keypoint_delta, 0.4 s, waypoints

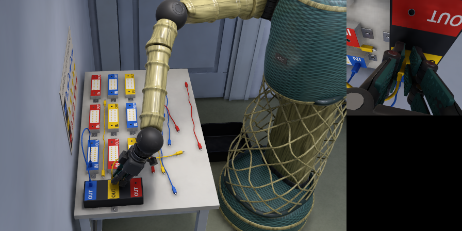R -139 1141 896, -46 89 1, -2 0 -100, 11. Camera 1219, 3 68 74, 100 -4 0

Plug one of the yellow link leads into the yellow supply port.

R496508500510505490511505512
